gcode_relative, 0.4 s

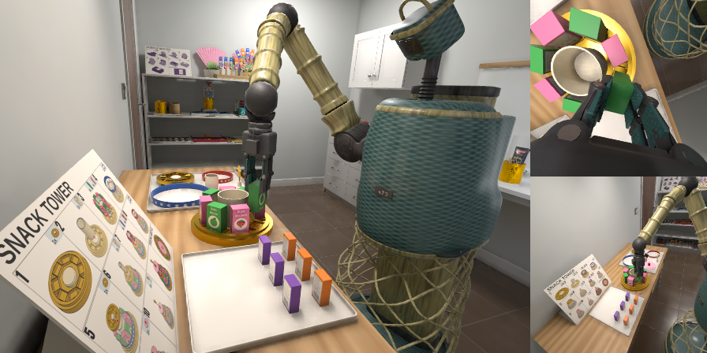R 560 -173 151, 0 0 -100, -47 88 0, 31. Camera 1008 441 400, -58 -76 -29, -80 60 5

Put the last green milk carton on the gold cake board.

G91 G1 X-0.5 Y-0.4 Z-21.6 A0.0 B0.0 C0.0 S29.0
